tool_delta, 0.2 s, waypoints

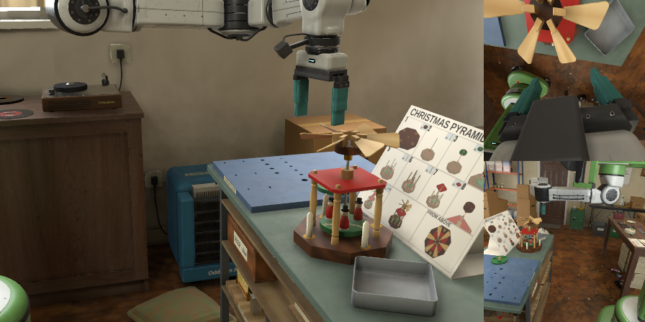R 155 253 1129, 0 100 0, 60 0 -80, 94. Base. Camera 571, 0 30 95, 100 -1 0

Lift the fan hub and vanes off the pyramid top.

R559500491500500483500 B500500500
